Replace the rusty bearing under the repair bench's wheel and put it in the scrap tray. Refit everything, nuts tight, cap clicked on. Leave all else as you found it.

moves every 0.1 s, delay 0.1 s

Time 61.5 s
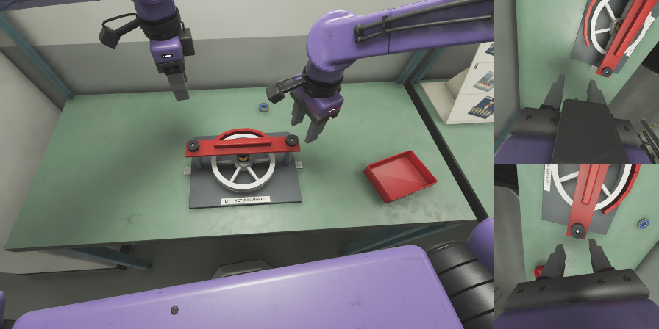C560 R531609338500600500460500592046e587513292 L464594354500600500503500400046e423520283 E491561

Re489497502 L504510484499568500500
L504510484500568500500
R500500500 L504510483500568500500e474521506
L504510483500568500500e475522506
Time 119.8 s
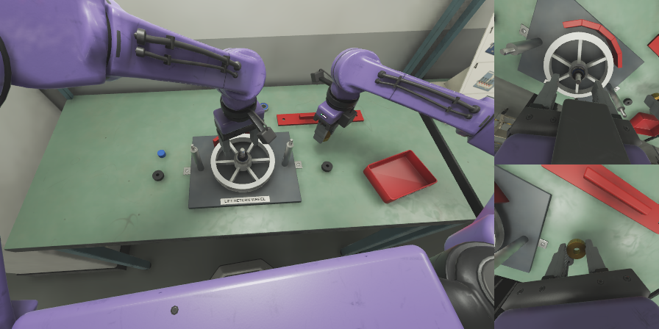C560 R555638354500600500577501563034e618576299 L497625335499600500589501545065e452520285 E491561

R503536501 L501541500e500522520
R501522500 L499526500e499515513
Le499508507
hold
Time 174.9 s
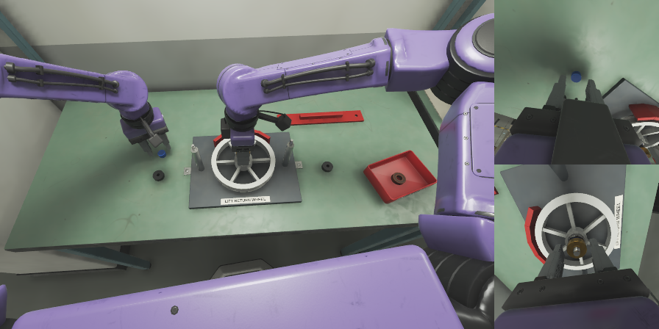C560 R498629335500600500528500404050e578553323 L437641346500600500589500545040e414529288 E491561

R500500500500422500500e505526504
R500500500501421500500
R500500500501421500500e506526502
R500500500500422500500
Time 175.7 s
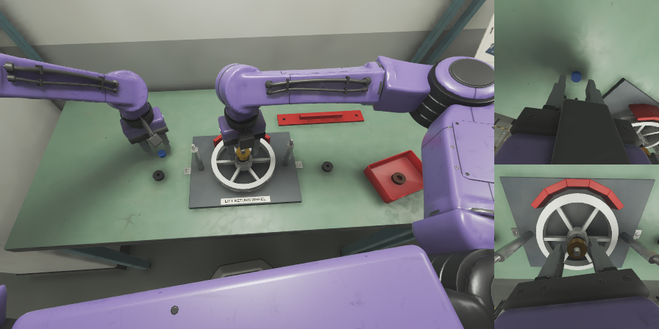C560 R498629335500600500588500548050e581569325 L437641346500600500589500545040e414529288 E491561

R500501500500426500460e502524499
R500501500500447500460
R501501500500470500465
hold
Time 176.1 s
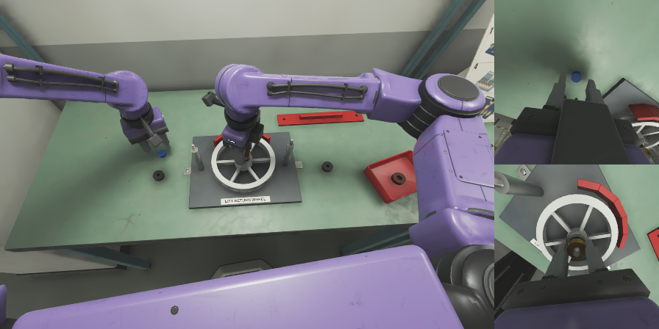C560 R498628335500600500531500595034e581575325 L437641346500600500589500545040e413529288 E491561

R501501500500501500500
R501501500500524500500
R501501500500548500500e499485501
R501501500500566500500
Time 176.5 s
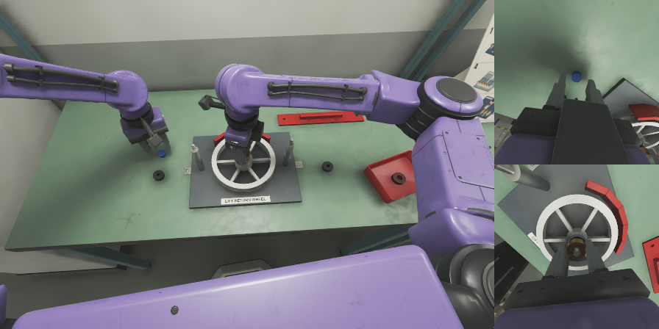C560 R498628335500600500537500593034e581573325 L437641346500600500589500545040e413529288 E491561

R500501500500574500500e501479500
R500501500500576500500
R500501499500576500500e500479499
R500501499500576500500
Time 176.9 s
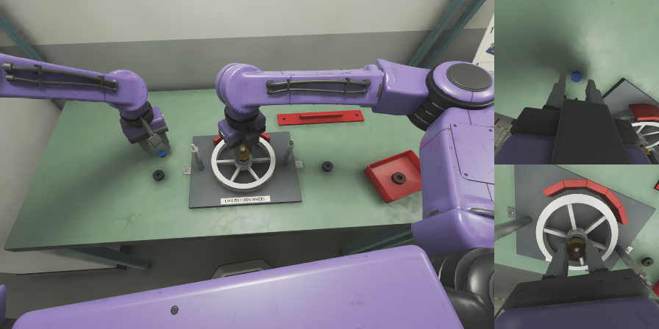C560 R497628335500600500593500536034e580565325 L437641346500600500589500545040e413529288 E491561

R500501499500576500500e497481499
R500501499500576500500
R500501499500576500500e496479498
R499501499500576500500
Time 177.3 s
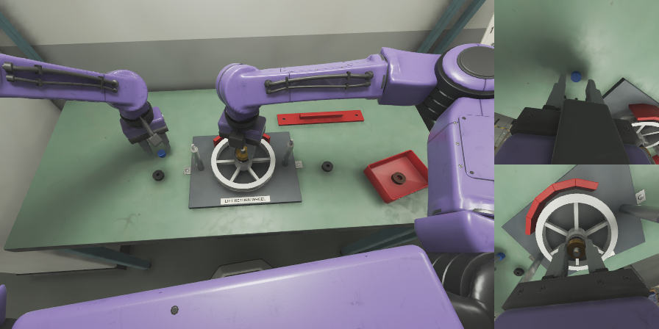C560 R498629335500600500588500452034e579558324 L437641346500600500589500545040e413530288 E491561

R499501499500576500500e494478497
R499501500500576500500
R499501500500576500500e493475495
R499501500500576500500e492475494
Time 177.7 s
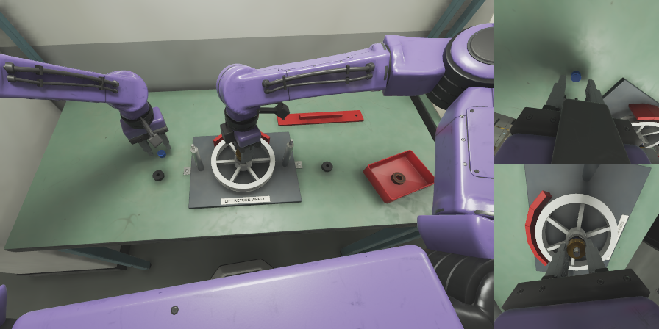C560 R498629335500600500531500405034e578553323 L437641346500600500589500545040e413529288 E491561

R499501500500576500500
R499501500500576500500e490475493
R499501500500576500500
R499501501500577500500e487474491
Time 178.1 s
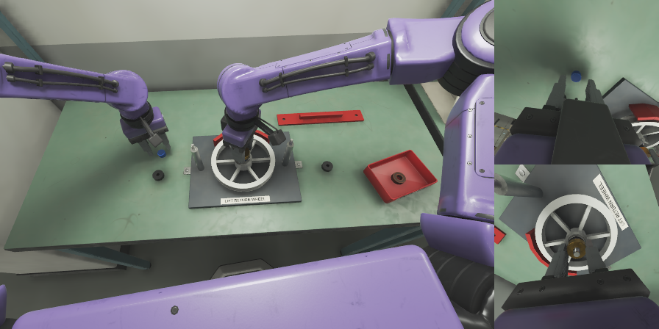C560 R498629335500600500439500421034e574542321 L437640346500600500589500545040e413529288 E491561

R499500500500578500500
R500500500500578500500e484473488
R500500499500573500500
R500499500500553500500
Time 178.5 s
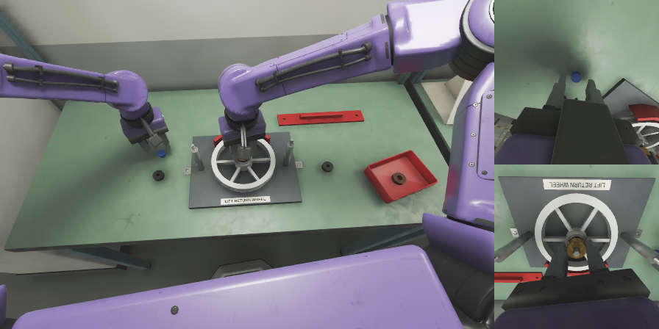C560 R498629335500600499400500495036e568533317 L437641346500600500589500545040e413529288 E491561

R500499501501530500500
R500499501
hold
hold
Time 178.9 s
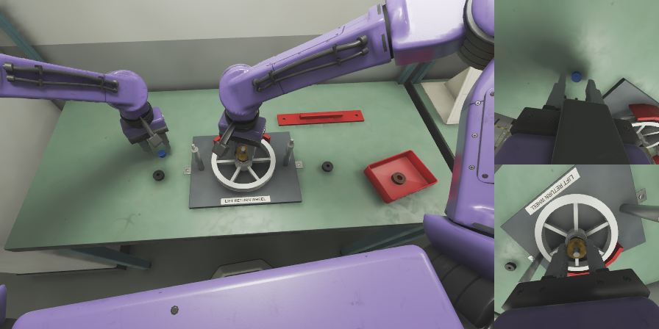C560 R498629335500600500404500529035e566530315 L437641346500600500589500545040e413529288 E491561

hold
R499499500500511500500e499499500
R499499500500519500500
R499499500500519500500
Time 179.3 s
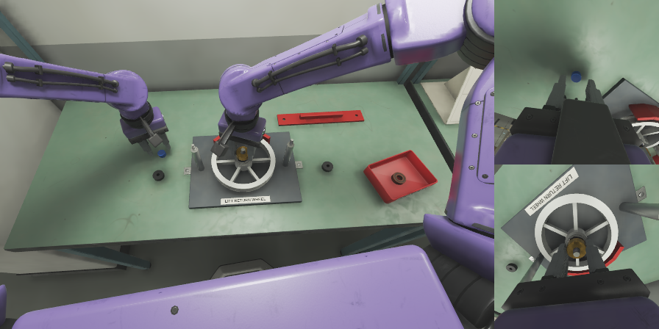C560 R498629335500600500406500534035e566530315 L437641346500600500589500545040e413529288 E491561

hold
hold
hold
hold
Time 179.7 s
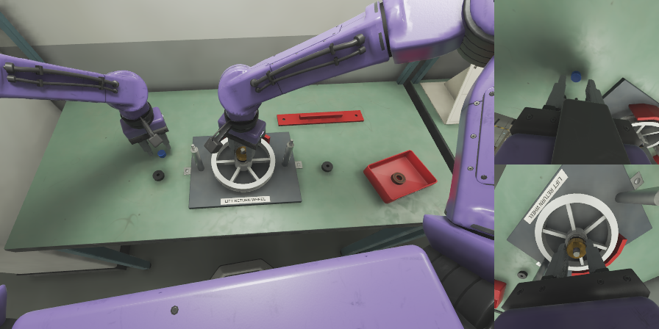C560 R498629335501600500411500546035e565529314 L437641346500600500589500545040e413529288 E491561

L500507500
L499514500
L499518500
L499517500
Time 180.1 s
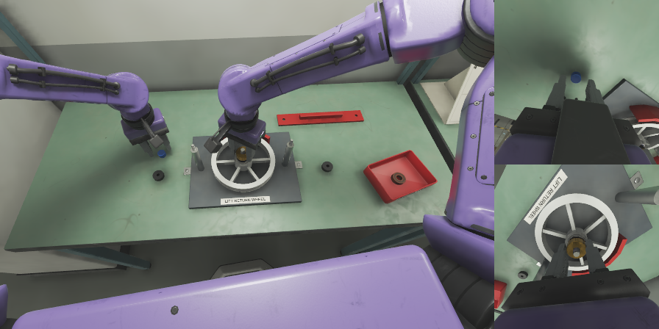C560 R498629335501600500411500546035e565529314 L437643346500600500589500545040e414531289 E491561

L500513500
L500509499
L500505500
R499499500500500501517 L500502500500500500460
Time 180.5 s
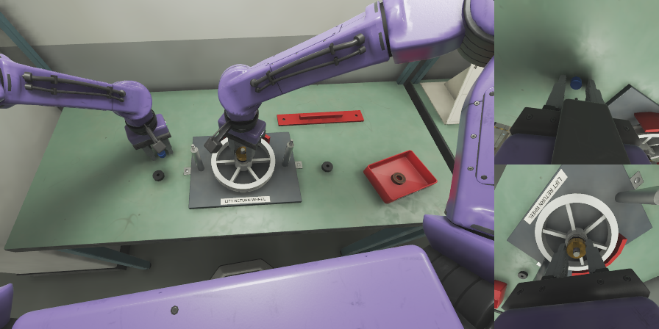C560 R498629335501600500411500547035e565529314 L437648346500600500589500545040e414533291 E491561

hold
hold
hold
R501498499 L500498500
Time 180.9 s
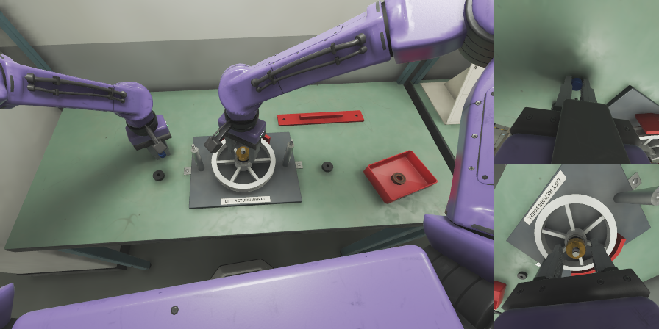C560 R498629335500600500412500547052e565529314 L437648346500600500589500545020e415533291 E491561

R501488499 L501487499
R501475500500499500500 L502473499
R506467504500494500500 L508455498e498477482
R514467510500487500500 L516444497e501472478
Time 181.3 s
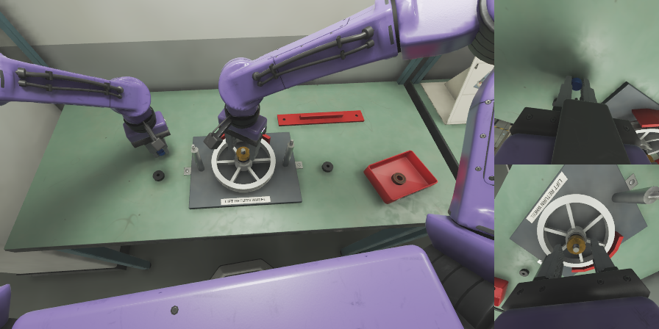C560 R498623335500600500411500545052e568526312 L438641345500600500589500545020e414529288 E491561

R529476520500475500500e536508499 L528438495e508470477
R542486531500464500488e545519503 L541440492e516470479
R554497540500453499500e552531505 L554447490e525474484
R561504545500444499500e552538504 L565457488e532478489
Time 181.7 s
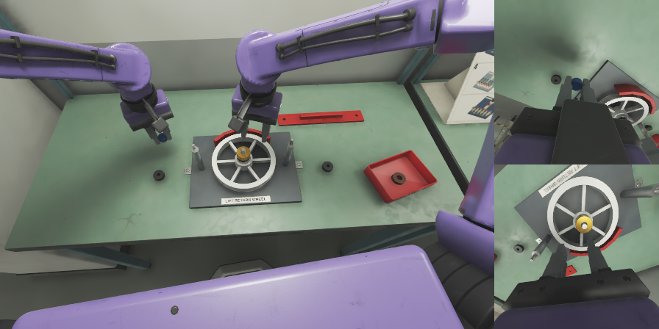C560 R509616344499600500401499511040e581531313 L449621344500600500589500545020e419519281 E491561

R563511546500438499500e549542502 L571469487e538485495
R562514546500435499500e543542500 L575480486e542490500
R561518545501433499500e536541498 L576491485e544496504
R561520545501433499500e530539497 L575501485e545501507
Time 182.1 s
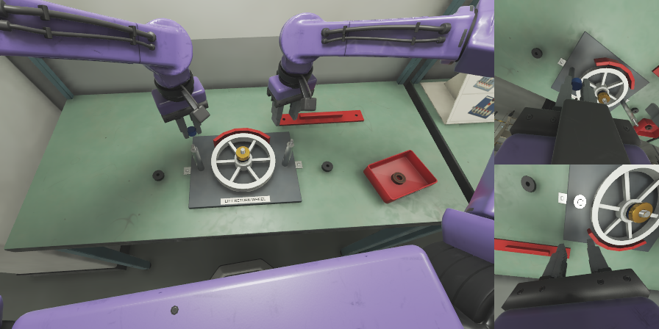C560 R529620360499600500418499442040e596544313 L473613339499600500589500545020e432515280 E491561

R561522544501435499500e524537497 L568509487e543506509
R559523543501439500500 L559516488e539509509
R554524539501447500500 L544520492e531511509
R547524534501456500500 L530522494e523511509
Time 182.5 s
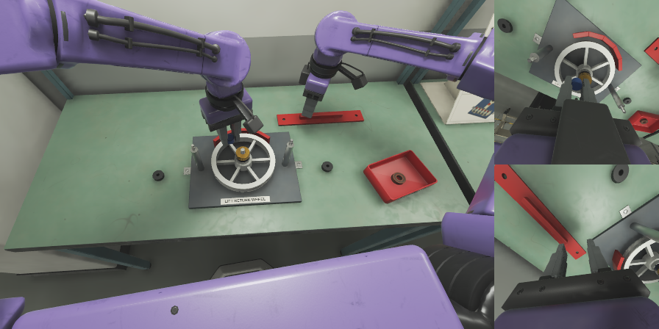C560 R548627374499600500475499403040e603556312 L493617336499600500589501545020e445517283 E491561

R536522527501467499500 L516517497
R525520520501477499500
R514514512501487499500
hold
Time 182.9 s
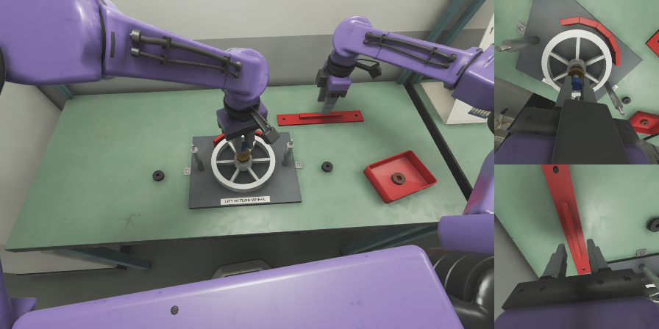C560 R559635382500600500506500400040e604562313 L498621335500600500589500545020e449519285 E491561

hold
R500500501500499500500
R500500500
hold
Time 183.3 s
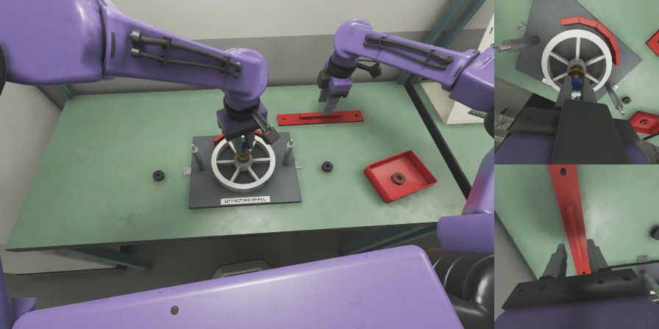C560 R559635382500600500508500400040e604562313 L498621335500600500589500545020e449519285 E491561

hold
L500502500
L500504500
L500508500
L500510500
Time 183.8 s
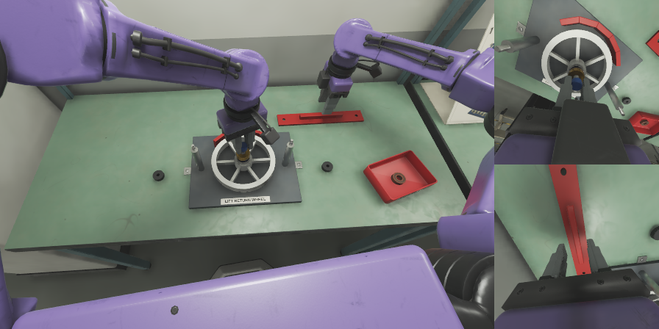C560 R559635382500600500509500400040e604562313 L498622335500600500589500545020e449520285 E491561

L500510500
L500508499
L500511500
L500510500
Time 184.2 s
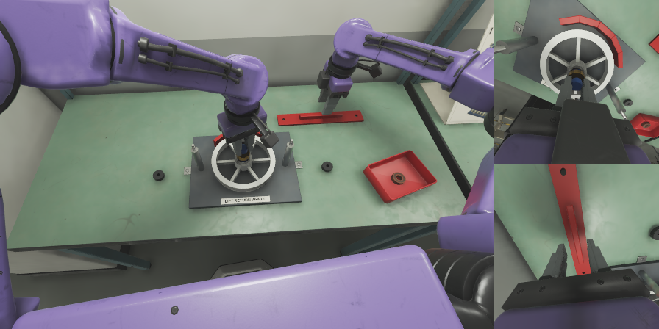C560 R559635382500600500508500400040e604562313 L498625335500600500589500545020e450521286 E491561

L500512500
L500515500
L500516500
hold
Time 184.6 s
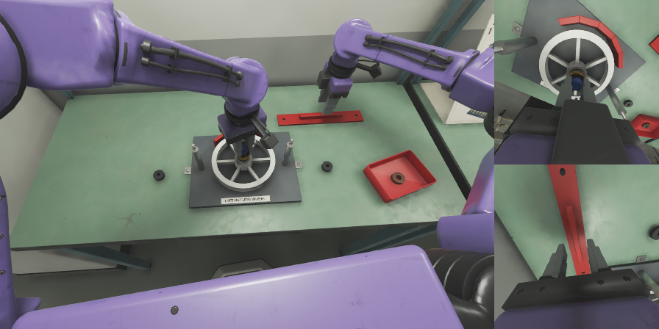C560 R559635383500600500508500400040e604562314 L498625336500600501589499545020e451521287 E491561

hold
hold
L500511500
L500506500
L500502500
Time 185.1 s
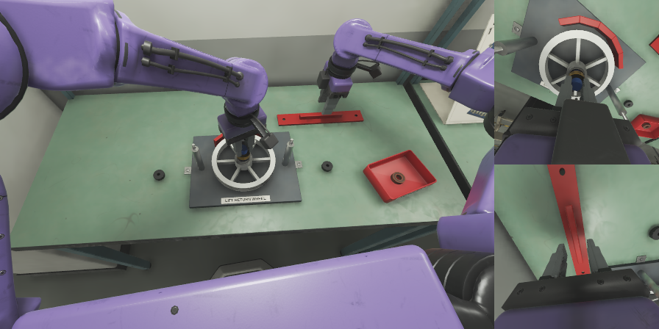C560 R559635382500600500509500400040e604562314 L498625336500600501589499545020e450521287 E491561

L500498500
L500497500
hold
hold
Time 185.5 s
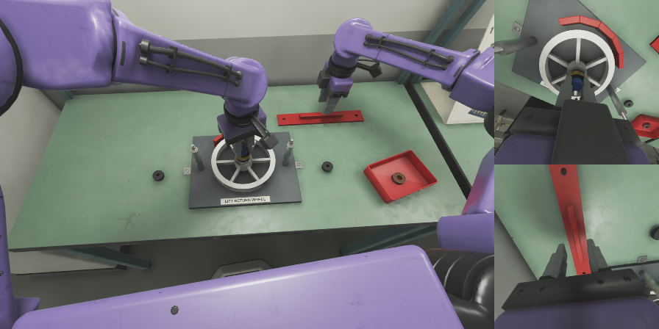C560 R559635382500600500509500400040e604562313 L498625335500600500589500545020e450521286 E491561

hold
R500510500
R500521499
R501527499
R501526499
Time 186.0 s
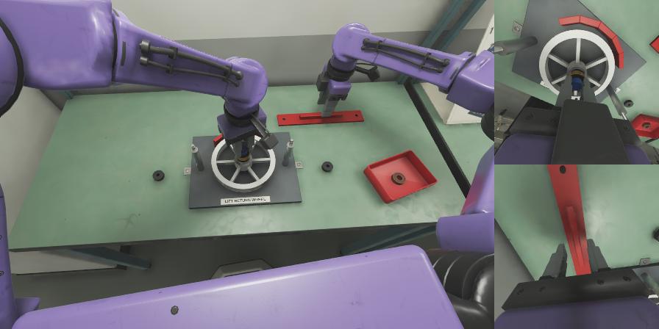C560 R560640382500600500509500400040e603563314 L498625335500600500589500545020e450521286 E491561

R501520499
R500514499
R500508500
R500504500500500500460 L500497500500500500520
